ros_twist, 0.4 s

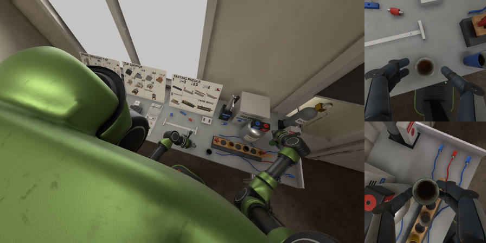R 633 -332 223, 33 -29 -90, -67 -74 -1, 40, tips 0 -28 145, 12 29 146, -12 28 146. L 344 151 104, 45 -2 -89, -4 -100 0, 64, tips 0 41 145, 12 -40 146, -12 -40 146. Base. Camera 84 35 990, 37 26 -89, 57 -82 0

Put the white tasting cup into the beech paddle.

right_twist: {linear: {x: 0.000, y: 0.000, z: 0.000}, angular: {x: 0.00, y: 0.00, z: 0.00}}
right_gripper: {position: 0.025}
right_thumb: {thumb_x: 0.000, thumb_y: 0.000, thumb_z: 0.000}
right_index: {index_x: 0.000, index_y: 0.000, index_z: 0.000}
right_middle: {middle_x: 0.000, middle_y: 0.000, middle_z: 0.000}
left_twist: {linear: {x: 0.004, y: -0.004, z: -0.025}, angular: {x: 0.00, y: 0.00, z: 0.00}}
left_gripper: {position: 0.064}
left_thumb: {thumb_x: 0.000, thumb_y: 0.000, thumb_z: 0.000}
left_index: {index_x: 0.000, index_y: 0.000, index_z: 0.000}
left_middle: {middle_x: 0.000, middle_y: 0.000, middle_z: 0.000}
cmd_vel: {linear: {x: 0.000, y: 0.000}, angular: {z: 0.000}}
